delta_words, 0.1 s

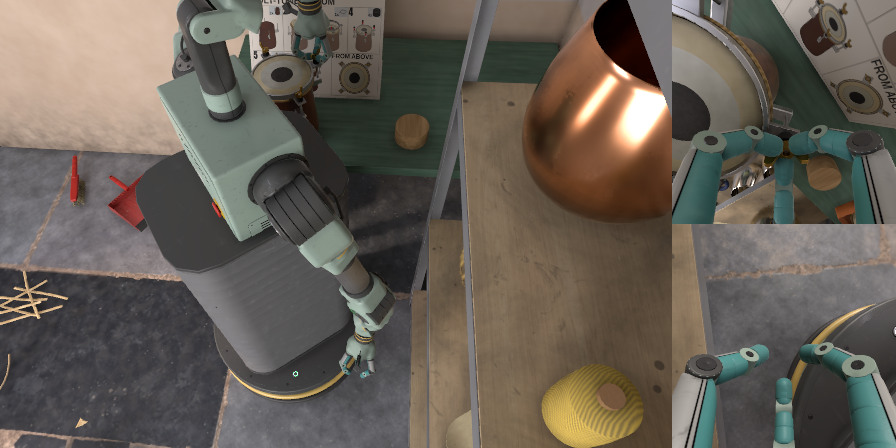R -1 1506 393, -15 91 -39, -74 15 65, 36, tips 0 -26 146, 22 13 147, -22 13 147. L -97 849 1073, 0 100 -1, 23 1 97, 10, tips 0 14 131, 9 -5 130, -13 -7 131. Base. Camera 1839, -4 85 53, 100 4 0

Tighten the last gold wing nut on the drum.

R right 0 open 1t500500501i501500500m500500500 L up 1 away 2 cw 36 close 10t500493495i490505492m512507491 B500500500
